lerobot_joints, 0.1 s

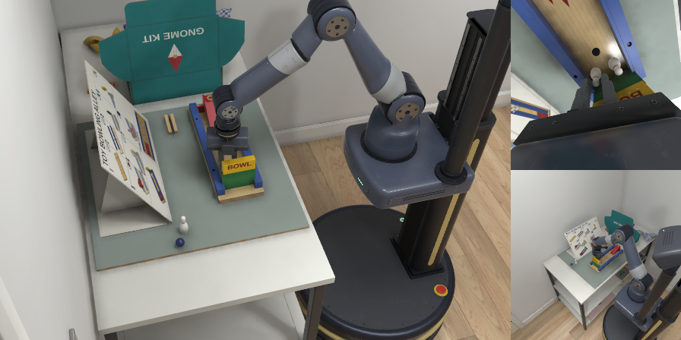R joints 3 43 85 0 52 -79, 532 -27 90, 0 0 -100, -97 25 0, 21. Torso joints 499. Base. Camera 824 1198 1409, -20 -65 -73, -96 27 2
{"j1.pos": 3.3, "j2.pos": 42.6, "j3.pos": 85.1, "j4.pos": -0.1, "j5.pos": 52.3, "j6.pos": -78.9, "grip.pos": 19, "t1.pos": 499.3, "forward.pos": 0.0, "left.pos": 0.0, "turn_left.pos": 0.0}

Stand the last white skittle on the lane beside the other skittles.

{"j1.pos": 3.7, "j2.pos": 40.8, "j3.pos": 82.7, "j4.pos": -0.2, "j5.pos": 56.5, "j6.pos": -79.3, "grip.pos": 26, "t1.pos": 499.3, "forward.pos": 0.0, "left.pos": -0.2, "turn_left.pos": 0.0}
